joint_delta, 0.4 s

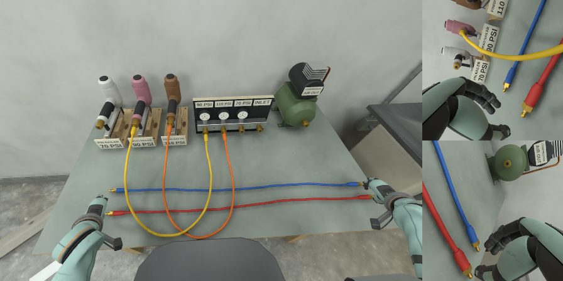R joints -25 29 27 110 42 -52 -9, 292 -572 62, 13 -47 -88, 99 1 14, 27, tips 13 20 105, 20 59 105, 5 59 105. L joints -30 10 -5 135 -1 -68 19, 278 344 60, 12 47 -87, -99 -1 -14, 26, tips 12 -20 105, 20 -59 105, 6 -59 106. Torso joints 338. Base. Head -3 49. Camera 88 -5 642, 62 -3 -78, -5 -100 0

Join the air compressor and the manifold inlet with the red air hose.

R509550490452605475508499t500500500m501501500 L525538529487650449526500t500500500i500500500m500500500 B500500500 E501500
